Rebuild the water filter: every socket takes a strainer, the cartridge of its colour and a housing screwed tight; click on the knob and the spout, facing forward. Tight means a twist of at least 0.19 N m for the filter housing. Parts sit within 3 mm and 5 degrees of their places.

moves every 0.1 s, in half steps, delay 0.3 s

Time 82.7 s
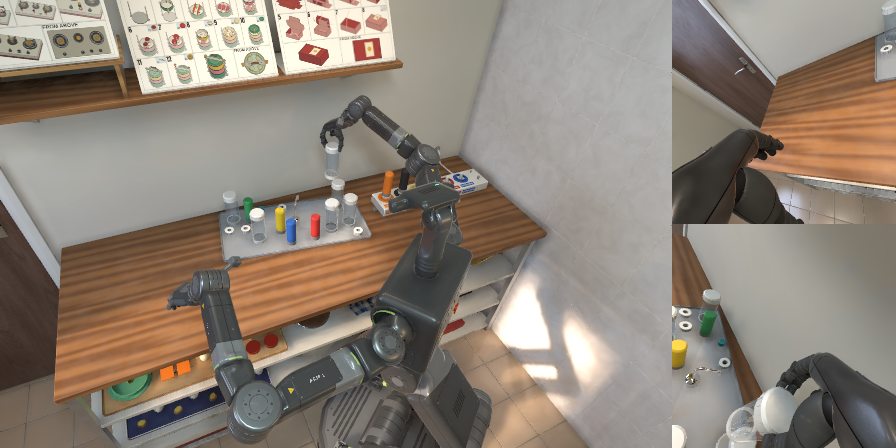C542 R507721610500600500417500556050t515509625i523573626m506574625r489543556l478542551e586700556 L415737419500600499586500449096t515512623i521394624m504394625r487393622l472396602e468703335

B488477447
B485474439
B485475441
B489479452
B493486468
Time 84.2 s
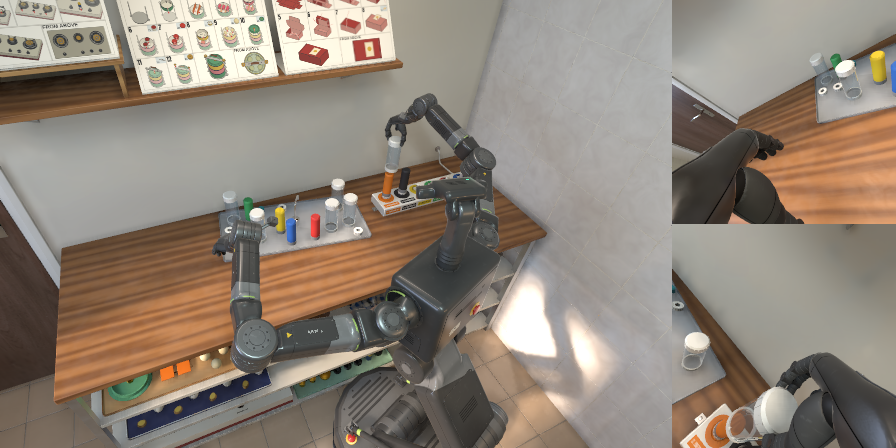C542 R570721627500600500434500575050t515509625i523573626m506574625r489543556l478542551e634701554 L433737465500600500570500428096t515512623i521394624m504394625r487393622l472396602e464703371

hold
R491476496
R473460494500502500500
R433462489500506500500
R397484483500510500500
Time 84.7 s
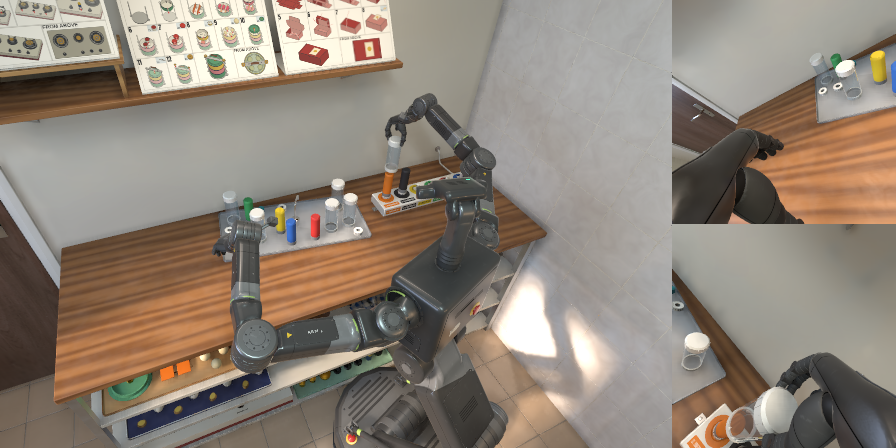C542 R570721627500600500434500575050t515509625i523573626m506574625r489543556l478542551e634700554 L433738465500600500570500429096t515512623i521394624m504394625r487393622l472396602e464703371

R370500475500510500500
R363512469500512500500
R362516458500512500500e402486490
R365516453502512500500
R369514446502512500500
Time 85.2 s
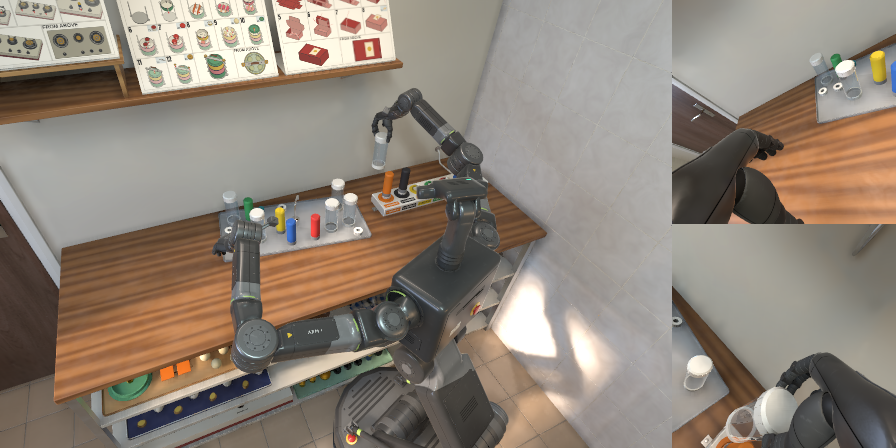C542 R552716624500600499438501579050t514509625i523573626m506574625r489543556l478542551e619696555 L433738465500600500570500429096t515512623i521394624m504394625r487393622l472396602e464703371

R371518438500512500500
R378532433500512500500
R390548434500512500500
R409578440500510500500e439526480
R431604452500508500500e461536489
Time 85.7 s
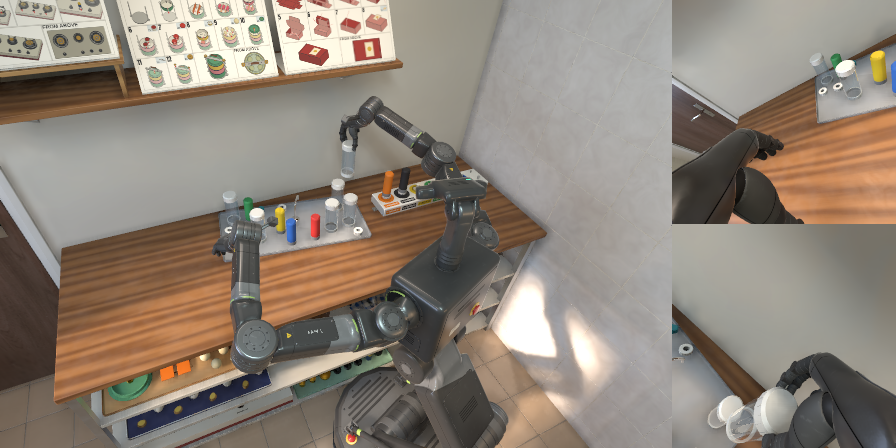C542 R518721612500600499447501585050t515509625i523573626m506574625r489543556l478542551e594694550 L433737465500600500570500429096t515512623i521394624m504394625r487393622l472396602e464703371

R446622457500506500500
R454624461500504502500
R462618467500504502500
R475606476
R487582485
